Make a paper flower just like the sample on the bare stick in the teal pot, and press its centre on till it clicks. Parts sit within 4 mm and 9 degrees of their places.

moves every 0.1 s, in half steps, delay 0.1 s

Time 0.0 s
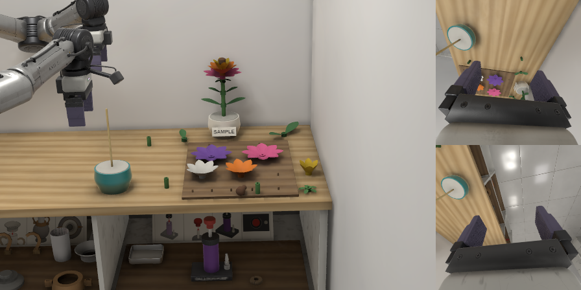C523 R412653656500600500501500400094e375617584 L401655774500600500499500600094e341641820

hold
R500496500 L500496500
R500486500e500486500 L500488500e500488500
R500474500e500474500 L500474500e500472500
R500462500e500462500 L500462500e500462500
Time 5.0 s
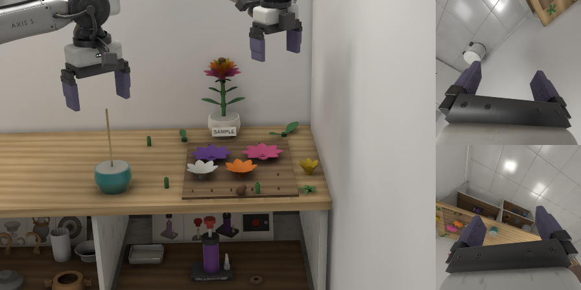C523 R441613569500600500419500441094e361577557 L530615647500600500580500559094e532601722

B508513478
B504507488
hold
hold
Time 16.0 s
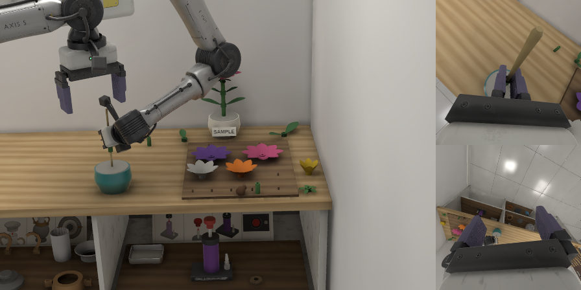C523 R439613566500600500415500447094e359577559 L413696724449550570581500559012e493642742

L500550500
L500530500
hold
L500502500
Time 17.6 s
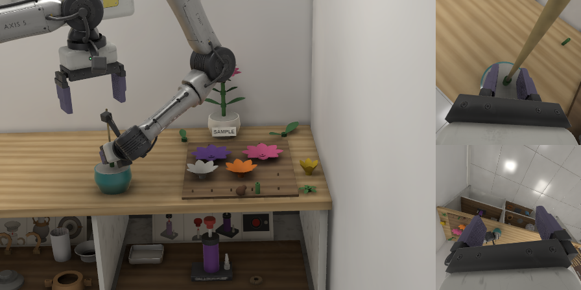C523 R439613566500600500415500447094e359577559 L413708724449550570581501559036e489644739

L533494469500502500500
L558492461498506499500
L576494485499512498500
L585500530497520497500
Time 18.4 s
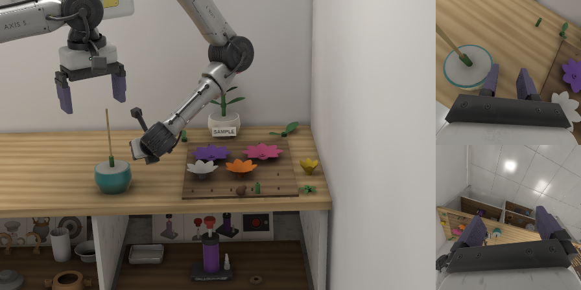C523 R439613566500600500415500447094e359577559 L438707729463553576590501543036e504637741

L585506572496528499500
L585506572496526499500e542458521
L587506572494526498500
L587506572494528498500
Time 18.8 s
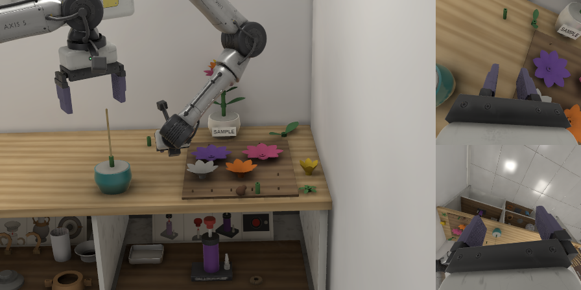C523 R439613566500600500415500447094e359577559 L456708744480557580597501524036e513628746

L587506572496528499500
L585506572496528499500
L585504570494526498500
L585504572494526498500
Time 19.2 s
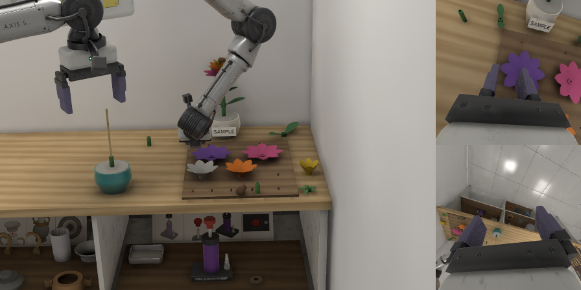C523 R439613566500600500415500447094e359577559 L475710760497560580600501503036e519619752

L587506572494526498500
L585506570496528501500
L585506570496528501500
L585504570494526500500
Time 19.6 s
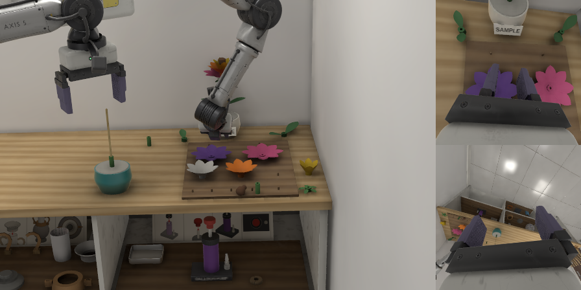C523 R439613566500600500415500447094e359577559 L491711773511563577599500486036e523610757

L585504570494526500500
L586504568496528501500e510476509
L583506569496528501500
L584506567495526503500
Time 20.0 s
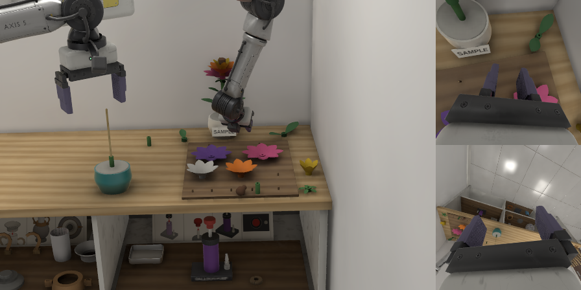C523 R439613566500600500415500447094e359577559 L512712790527566570593500464036e525604760

L583504569495526503500
L586504568495526503500
L582504567495526503500
L578504564496526501500
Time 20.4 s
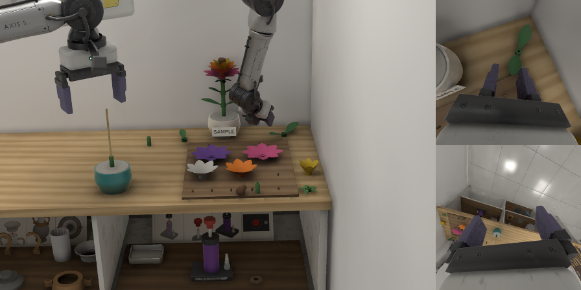C523 R439613566500600500415500447094e359577559 L528713803537568563586501448036e525602763

L564504554496522501500
L544502536498514501500
L524502519498508501500
hold
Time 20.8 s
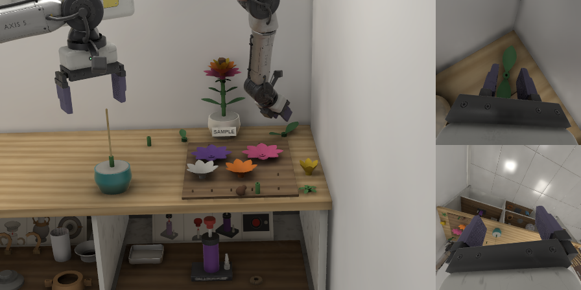C523 R439613566500600500415500447094e359577559 L544714816546571554575500434036e522604765

hold
L500500500
hold
hold
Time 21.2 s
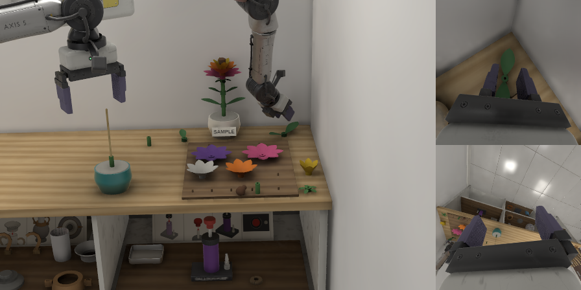C523 R439613566500600500415500447094e359577559 L546714817547571552574500433036e521605765

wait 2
L500510500
L502522501
L501538502
L501548502502502499500
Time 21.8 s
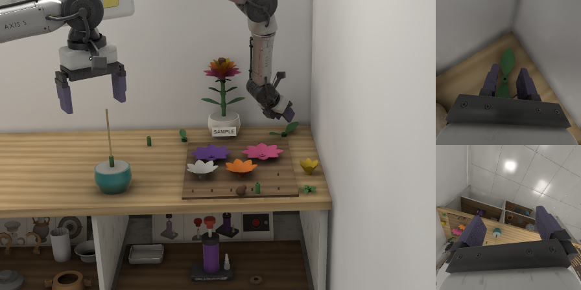C523 R439613566500600500415500447094e359577559 L546717818547571552574500433036e520607765

L500548500
L498542499500500500500
L500532500
L500522500
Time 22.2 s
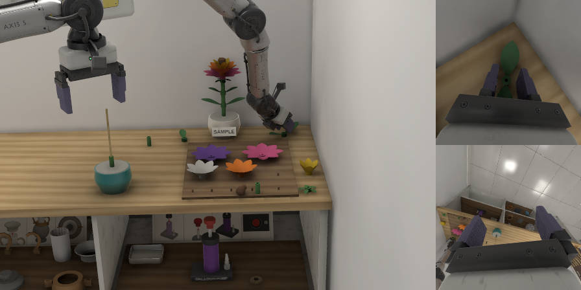C523 R439613566500600500415500447094e359577559 L547725818548571552573500432036e511619762

hold
hold
L502500501
hold
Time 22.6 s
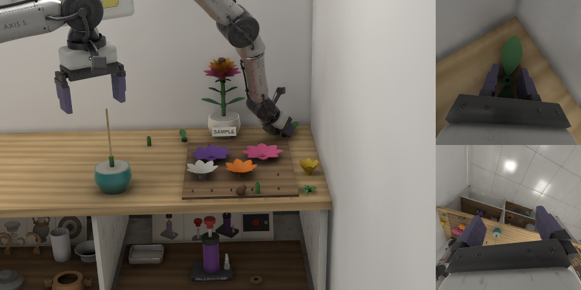C523 R439613566500600500415500447094e359577559 L546729818548571552574500432036e507623761

hold
hold
hold
L500500500500500500464
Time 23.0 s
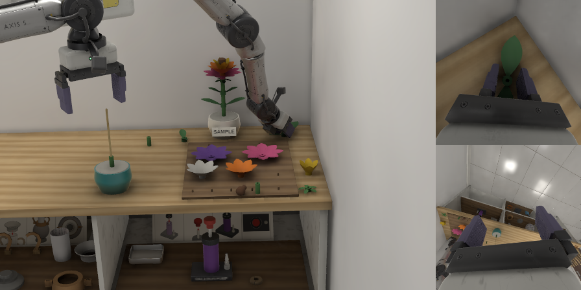C523 R439613566500600500415500447094e359577559 L547729818548571552574500432036e507624761

L500500500
hold
hold
hold
hold
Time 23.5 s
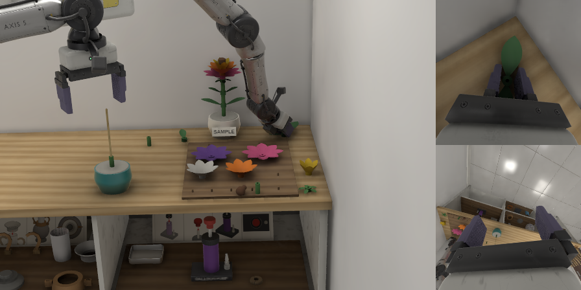C523 R439613566500600500415500447094e359577559 L547729818548571552574500432023e507624761

hold
hold
L500492500
L500476500
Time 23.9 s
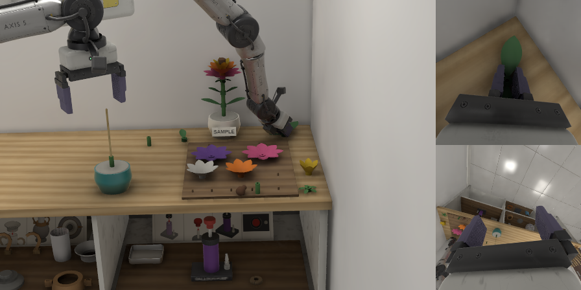C523 R439613566500600500415500447094e359577559 L546729818548571552574500432018e507624761

L497456497500498500500e554442508
L488438491500492500500
L470432480500484500500
L447446467500474500500
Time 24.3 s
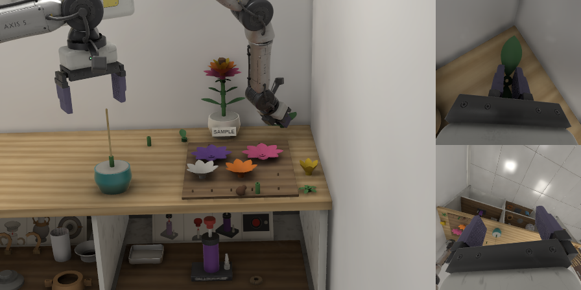C523 R439613566500600500415500447094e359577559 L545719816546571554576500435018e517612763

L429462457500466500500
L422468449500462500500
L424468451499462502500
L424468451499462502500
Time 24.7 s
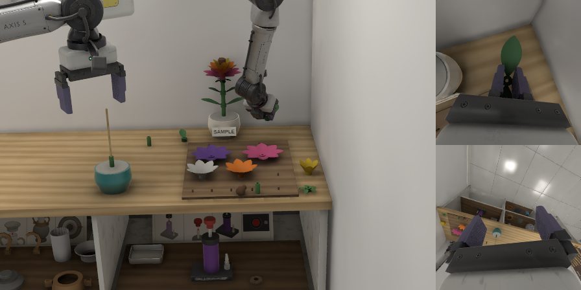C523 R439613566500600500415500447094e359577559 L530710807532571563590500456018e526598764

L422468451500462500500
L422468449500462500500
L424468449500462500500
L424468449500460500500
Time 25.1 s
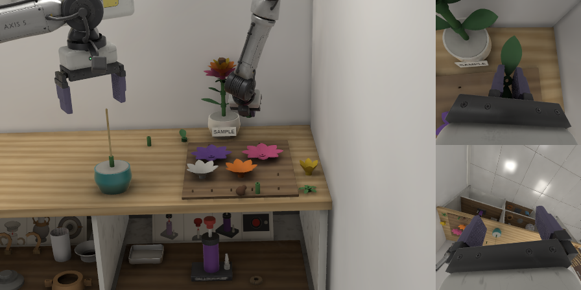C523 R439613566500600500415500447094e359577559 L513702796513571569598500482018e529592764

L423468447499460502500
L421468446499462502500
L422468449502462501500
L422468449502462501500
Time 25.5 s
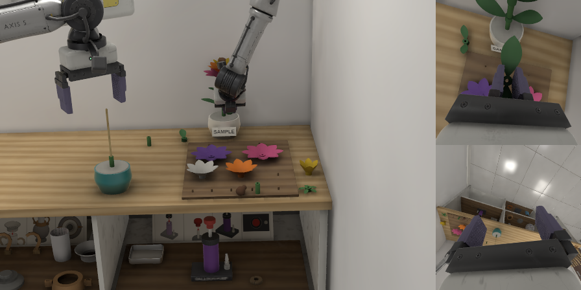C523 R439613566500600500415500447094e359577559 L497695785493571570599500510018e531588764

L423468447500462500500
L423468447499462502500
L423468447499462502500
L425468447500462500500e503500495
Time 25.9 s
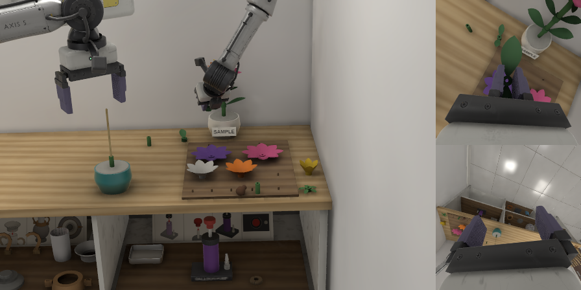C523 R439613566500600500415500447094e359577559 L480688774474571566593500537018e531586764

L425466447500462500500e503502495
L425466445500462500500
L423466445499462502500
L425468445499462502500
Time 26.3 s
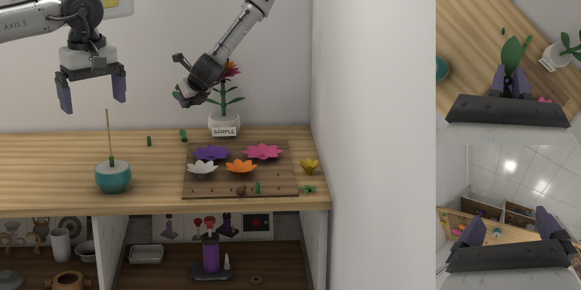C523 R439613566500600500415500447094e359577559 L466682764459571557581499559018e532587763

L425468445500462500500
L423466445500462500500
L426466443498464499500
L426466443499462502500
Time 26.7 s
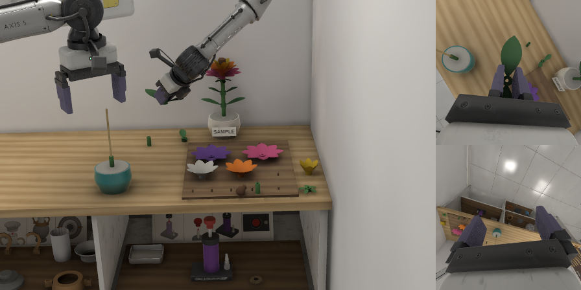C523 R439613566500600500415500447094e359577559 L448673750443571542558499581018e530590764

L428468444499462502500
L426470443500462500500
L426474443500462500500
L424480443500462500500
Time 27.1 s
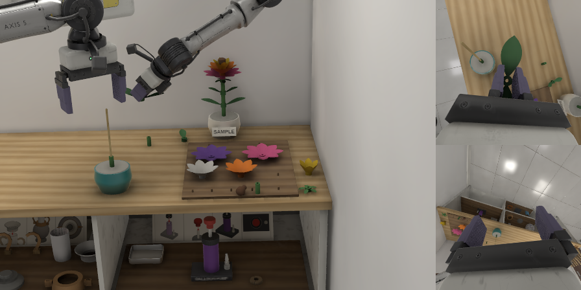C523 R439613566500600500415500447094e359577559 L432667738434571524534500594018e526597765

L426488441498464499500
L428498442498464499500e446562509
L438502451500468500500e446554509
L456504464500478500500
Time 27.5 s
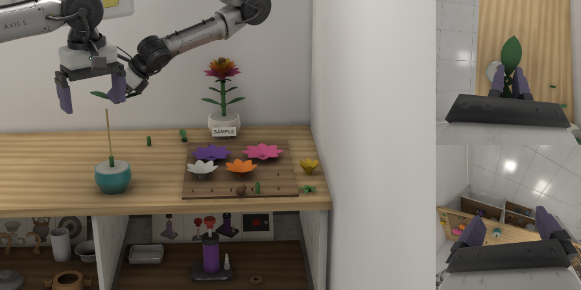C523 R439613566500600500415500447094e359577559 L416665726430571505507500600018e516610767

L475502479500486500500
L490500491
L498500499
hold
